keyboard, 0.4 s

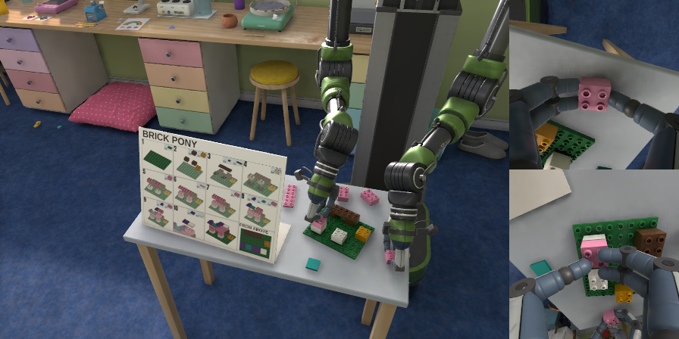R 137 786 717, 0 100 -1, 60 1 80, 6, tips 0 -12 129, 12 12 130, -12 11 131. L 318 843 613, 0 100 0, -14 0 -99, 27, tips 0 22 129, 12 -22 130, -12 -22 130. Base. Camera 848, -3 65 76, 100 5 0

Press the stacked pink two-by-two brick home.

R> f3 x6 thumb 0 5 0 index 0 -6 0 middle 0 -4 0 L> x15
